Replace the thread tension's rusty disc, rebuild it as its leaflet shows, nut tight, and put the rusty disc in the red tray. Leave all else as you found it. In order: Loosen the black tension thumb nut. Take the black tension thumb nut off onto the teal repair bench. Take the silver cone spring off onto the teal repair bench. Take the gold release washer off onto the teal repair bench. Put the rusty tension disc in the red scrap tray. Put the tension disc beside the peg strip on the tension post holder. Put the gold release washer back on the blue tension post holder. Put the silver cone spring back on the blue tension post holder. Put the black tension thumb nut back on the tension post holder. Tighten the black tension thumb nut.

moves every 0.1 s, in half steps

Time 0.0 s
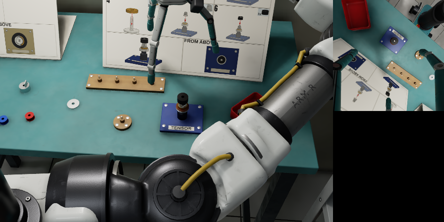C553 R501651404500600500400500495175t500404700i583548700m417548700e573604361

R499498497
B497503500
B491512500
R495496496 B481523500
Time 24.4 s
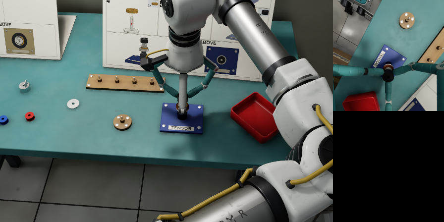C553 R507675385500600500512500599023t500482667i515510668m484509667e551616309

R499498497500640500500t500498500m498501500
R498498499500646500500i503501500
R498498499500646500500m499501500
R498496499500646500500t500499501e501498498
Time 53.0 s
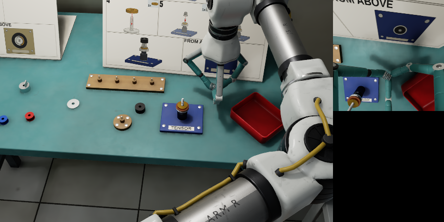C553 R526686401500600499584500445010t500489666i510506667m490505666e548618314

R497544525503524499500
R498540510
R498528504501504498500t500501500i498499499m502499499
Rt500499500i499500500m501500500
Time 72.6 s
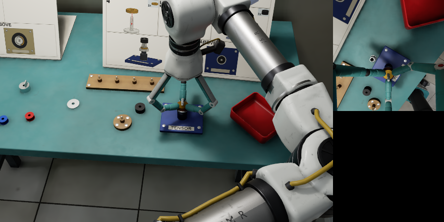C553 R507681385500600500493500400016t500486666i513507667m487507667e551618309

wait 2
R498492499
R498484499
R498470499
R498460499
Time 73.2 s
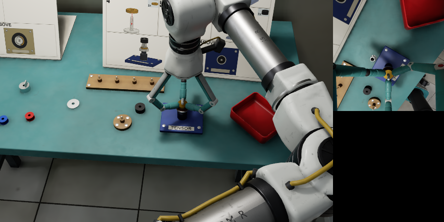C553 R507679385500600500493500400016t500487666i513508667m487507667e551617309

R498450499e498484504
R500446500500502500500e498480504
R506446507500508500500
R513450515500516500500
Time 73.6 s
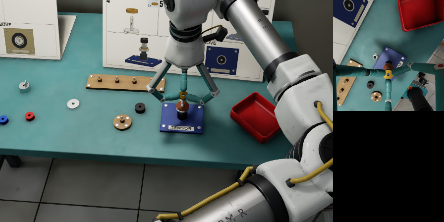C553 R507671386500600500492500400016t500486666i513507667m487507667e551614309

R526464530498528499500
R539482543498538499500
R550514557501546498500
R558544563501550498500
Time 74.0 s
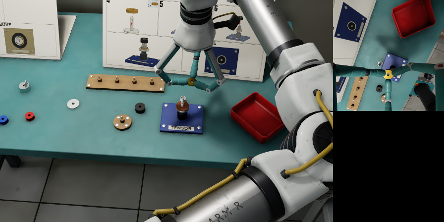C553 R513668392500600499473499404016t500486666i513507667m487507667e549613313

R558576561501550498500
R550592553501546498500
R537592540501536498500
R524580525503524499500
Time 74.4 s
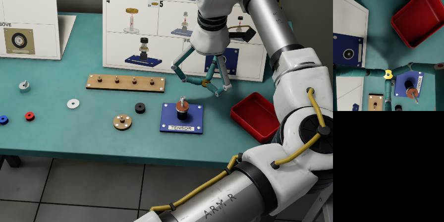C553 R522682402500600499449499414016t500486666i513507667m487507667e547617317

R512560512503514499500
R504544502
R501530498
R499520497t500504498i495497497m506498497
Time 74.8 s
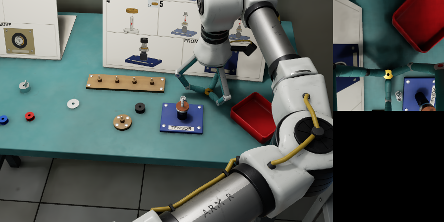C553 R523691404500600499444500417016t500486666i513507667m487507667e546620317

R496510498t500501499i498499499m502499499
R496504498t500499500i501500500m499500500
Rt500498500i501501500
Rt500497500i502501500m498501500
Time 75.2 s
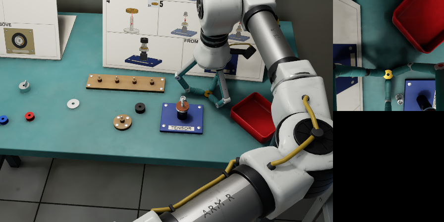C553 R523693404500600500444500417017t500486666i513508667m487507667e547620317

Rt500497500i503502500m497502500
Rt500497500i503502500m497502500
Rt500498501m498502500
Rt500498501
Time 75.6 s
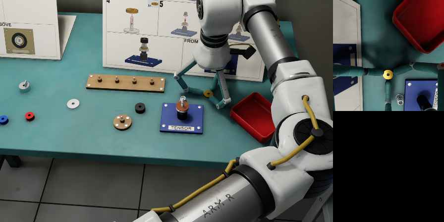C553 R523693404500600500444500417025t500481667i517510667m483509667e547620317

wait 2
R499488497t500496500i503502500m497502500
R497476496
R493454492
R485436484
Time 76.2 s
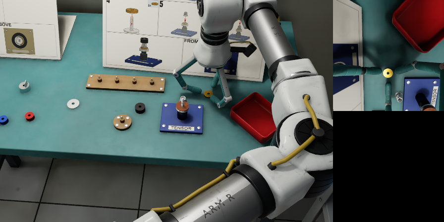C553 R523690404500600500444500417033t500477667i520512667m480511667e547619317

R474410472
R461394457e508468484
R448394442e510468478
R439408433
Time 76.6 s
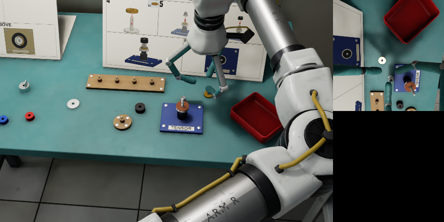C553 R518675398500600501444501417033t500477667i520512667m480511667e548615314

R438442431
R443476438
R455506450
R468524465
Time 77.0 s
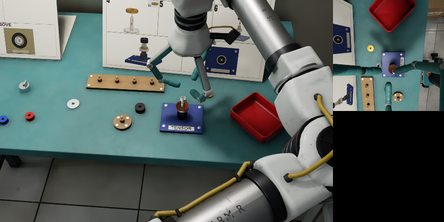C553 R509669388501600501444501417033t500477667i520512667m480511667e550613311

R481538480
R490544489
R495544496
R497538496
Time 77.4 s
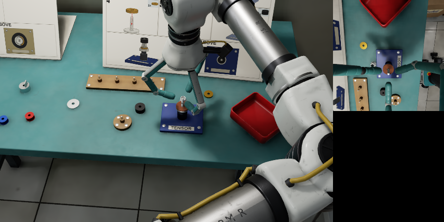C553 R507675385501600500444500417033t500477667i520512667m480511667e551616309

R499534497
R499528497
R498520499
R496514498
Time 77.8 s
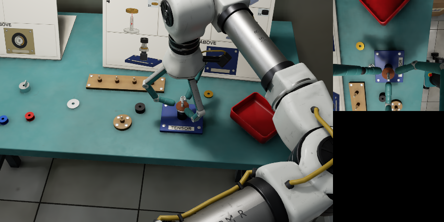C553 R507681385500600500444500417033t500477667i520512667m480511667e551617309

R496508498
hold
hold
Rt500502500i498498500m502499500
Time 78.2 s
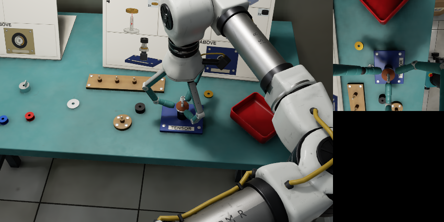C553 R507682385500600500444500417033t500477667i520512667m480511667e551618309

R499496497t500504500i496497500m504498500
Rt500504500i496497500m504498500
Rt500504500i496498500m504498500
Rt500500499i499500499m501499499
Rt500502498i496498497m504498497
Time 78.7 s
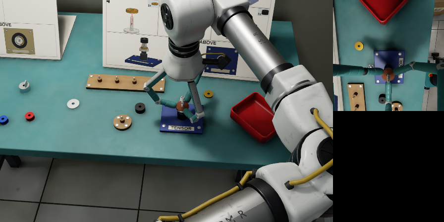C553 R507682385500600500444500417025t500481667i516509668m484510668e551617309

Rt500503498i495497497m505497497
hold
Rt500503499
Ri494497497m506497497
Rt500503499m506496497
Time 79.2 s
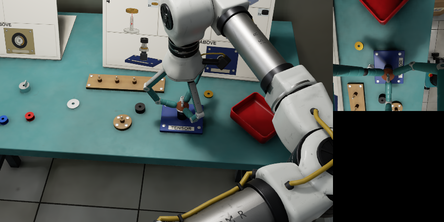C553 R507682385500600500444500417023t500483665i516509667m484509666e551617309

Rt500504499i493496497m507496497
hold
R498494499
R498488499
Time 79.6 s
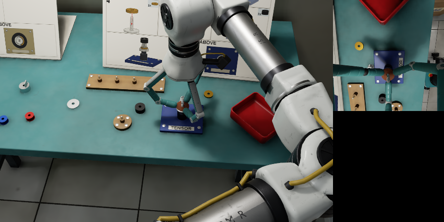C553 R507682385501600500444500417023t500483666i516509667m484509667e551617309

R498478499
R498466499
R498454499
R498446499
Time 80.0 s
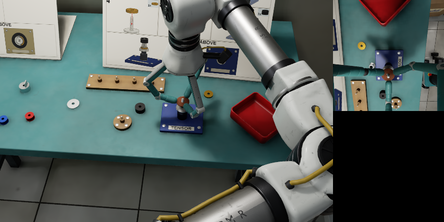C553 R507677385500600500444500417023t500483666i516509667m484510667e551617309

R503442499500498500500
R513442500500496500500
R533452500500492500500
R558466499500488500500e509492480
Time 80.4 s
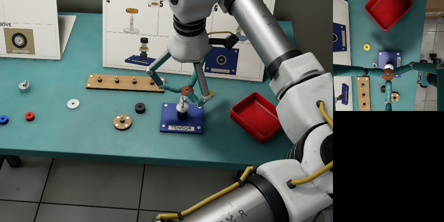C553 R510669386500600500446500416023t500483666i516509667m484509667e551615309

R583484502500484500500e513496473
R603500503500482500500e515500467
R614520503500480500500
R620540504500480500500
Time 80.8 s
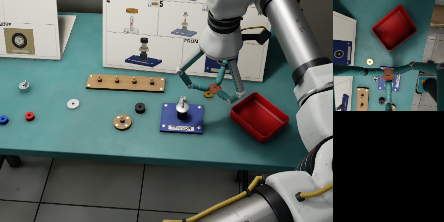C553 R527669387500600500455500411023t500483666i516509667m484509667e553614304

R616554502501480498500
R607560502501480498500
R585552503501484498500
R562540501501488498500
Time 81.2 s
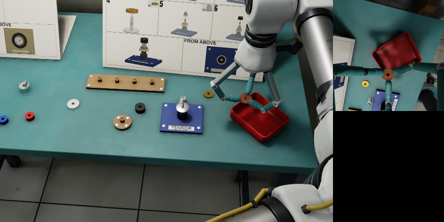C553 R544679388500600500465499406023t500483666i516509667m484509667e555617300

R536524499501492498500
hold
hold
hold
hold
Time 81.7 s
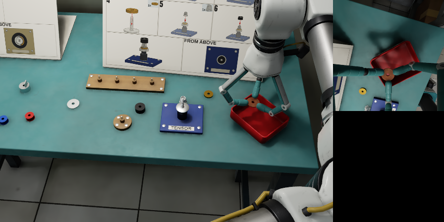C553 R547682388500600500467500406023t500483666i516509667m484509667e555618299

R501504498502498510500t500505497
R504514500504496520500
R507522499504494529500
R506524501505492531500
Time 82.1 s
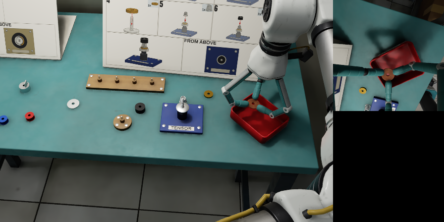C553 R548684388492600501469498405023t500483666i516509667m484509667e556619298

R504526500505494522500
R501526498
R499522497
R496514498t500503498i494497497m505497498
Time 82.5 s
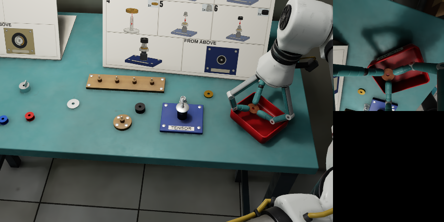C553 R548688388482598502472497404023t500483666i516509667m484509667e556621296

Rt500501499i498499499m502499499
R498502499t500499500i501500500m499500500
Ri501501500m499501500
Rt500498500i502501500m498501500
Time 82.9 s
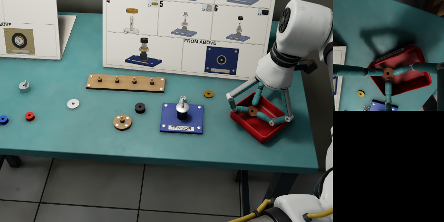C553 R548690388482598502472497404024t500482666i516509667m484509667e556621296

Rt500497501i503502500m497502500
Rt500497501
Rt500498501
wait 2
R497488496t500498500i501501500m499501500
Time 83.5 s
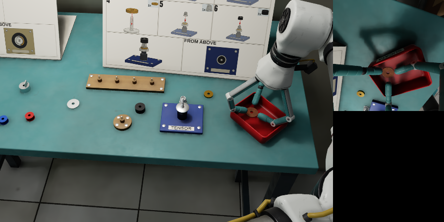C553 R548690388482598502472497404031t500478667i519511667m481511667e556621297

R495478496498500495500
R493464497498500481500
R489452499497500470500
R488440501497498470500
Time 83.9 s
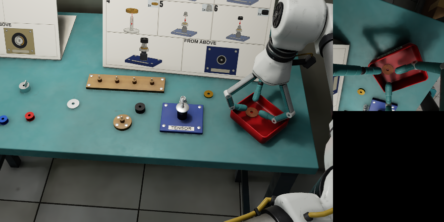C553 R548686388490599502472499404034t500476667i520512667m480512667e556620297

R485436499498496477500
R471438500497488488500e491476523
R448446502498480495500e491480520
R418454505499468497500
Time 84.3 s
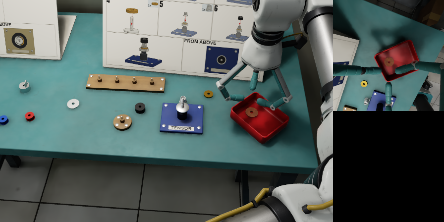C553 R544676389500600500477500403034t500476667i520512667m480512667e555616300

R391464506500458500500
R373474506500452500500
R363480508500450500500
R361486507500448500500
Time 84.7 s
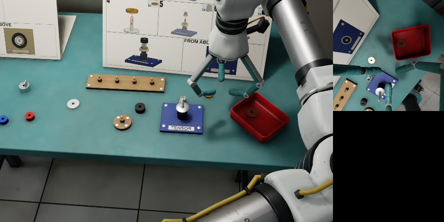C553 R526671390500600500502500400034t500476667i520512667m480512667e552615306

R361492509500448500500
R361500507499448502500e467492560
R361508509499450502500
R361514507499450502500
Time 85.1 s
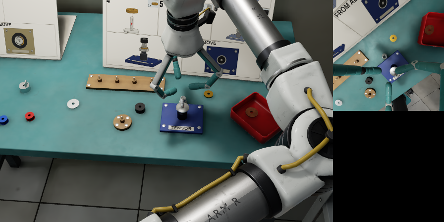C553 R503671392500600500531500405034t500476667i520512667m480512667e547613316

R361520507500450500500
R361528507500448500500
R361534507500448500500
R361540507499450502500
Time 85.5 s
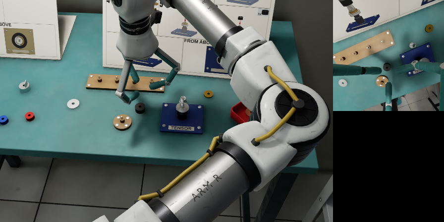C553 R481676393501600500557499418034t500476667i520512667m480512667e539614328

R361540509501450503500
R361540509501450503500e430512568
R363536508502450501500
R370530507502450501500
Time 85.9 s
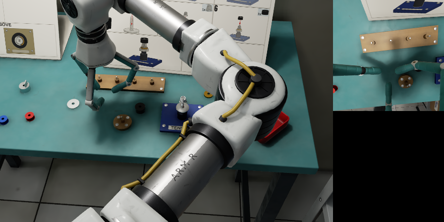C553 R458683395500600500578500438034t500476667i520512667m480512667e527616340

R382526506502454501500
R410518504500464500500
R437512501500474500500
R467504500
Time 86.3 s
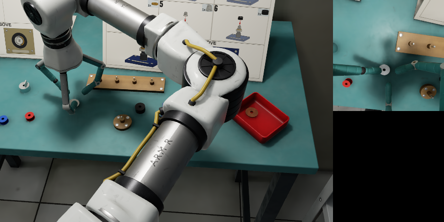C553 R441687396501600499590499457034t500476667i520512667m480512667e515617348

hold
R495498497
hold
hold
R497506496
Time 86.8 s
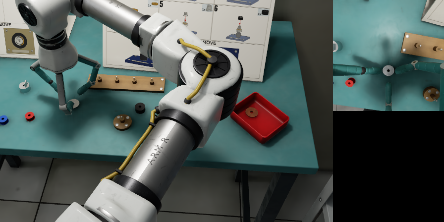C553 R440687396500600500591500459034t500476667i520512667m480512667e514618349

R497514496
R497524496
R497528496
R499524497
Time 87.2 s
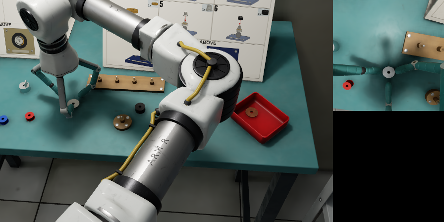C553 R439690396500600500591500459034t500476667i520512667m480512667e514619349

R499518497
R498508499
hold
hold
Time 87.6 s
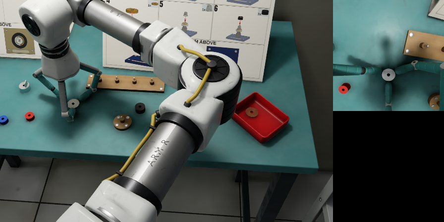C553 R439693396500600500591500459034t500476667i520512667m480512667e514621349

Rt500502500i498499500m502498500
Rt500504500i496497500m504497500
Rt500504500
Rt500504500i496498500m504498500
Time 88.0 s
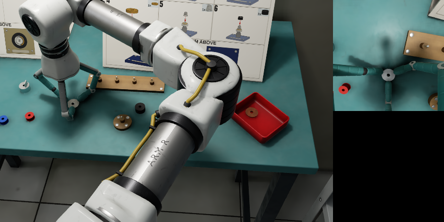C553 R439693396500600500591500459025t500481667i517509667m483509667e514621349

Rt500504500i499500500m504498500
Rt500504500m500501500
Rt500501499i497498498m503499498
Rt500502498i495497497m504497497
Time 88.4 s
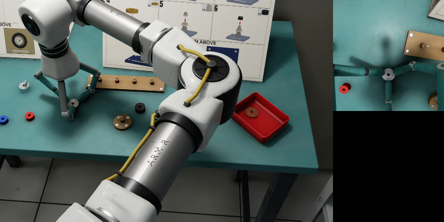C553 R439693396500600500591500459022t500484666i516509667m485509667e514620349

Rm505497498
Rt500503499i493497498m506496498
Rt500504498i492496497m507496497
Rt500505498
Ri491496496m508496496
hold
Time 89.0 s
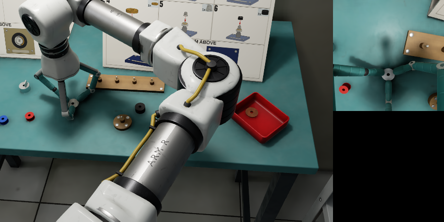C553 R439693396500600500591500459022t500484666i516508667m485509667e514621349

hold
R499488497
R499474497500498500500
R504456497
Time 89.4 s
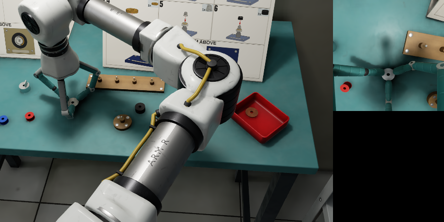C553 R439691396500600500591500460022t500484666i516508667m485509667e514620349

R509442495500494500500
R528434493500486500500
R552432489500478500500
R580430485500468500500
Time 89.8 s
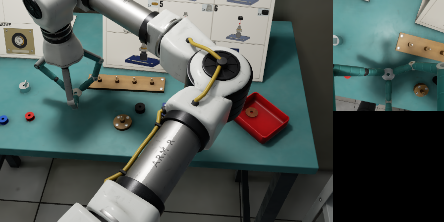C553 R445681395500600500594500467022t500484666i516508667m485509667e517616347

R602428480500460500500e573472444
R615430477500456500500
R621430478500454500500
R621442478498454499500m507495496
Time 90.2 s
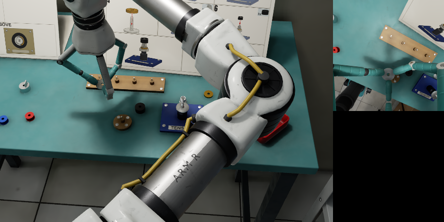C553 R464670392499600500600501491022t500484666i516508667m485509667e530612337

R623454479498454499500
R621472478499454497500
R622486476501454498500
R621500478501454498500
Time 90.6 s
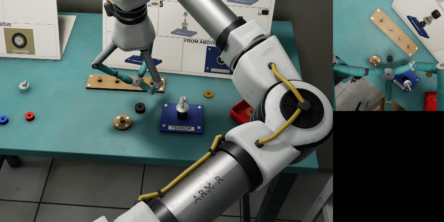C553 R484665389500600500598500518022t500483666i516508667m485509667e541612325

R621510478500454500500
R610518479498456499500e543510432
R593522482498462499500
R567524485499472497500
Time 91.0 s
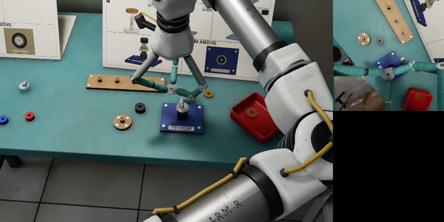C553 R502669386499600500591501541022t500483666i516508667m485509667e548614313

R542526491501480498500
R520524496
R508520497
hold
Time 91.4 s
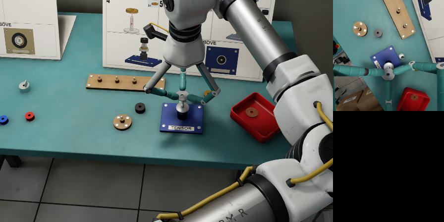C553 R507673385500600500588500547022t500483666i516508667m485509667e551615309

hold
hold
R496498498
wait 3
R498498499
R498500499500502500500
R498502499500516500500
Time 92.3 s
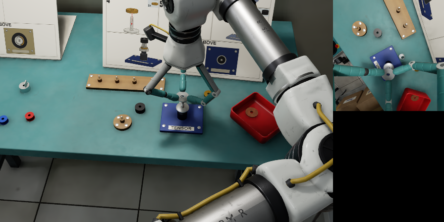C553 R507673385500600500589500546022t500483666i516508667m485509667e551615309

R499502497500530500500
R499502497500542500500
R499502497500548500500
R497502496500548500500
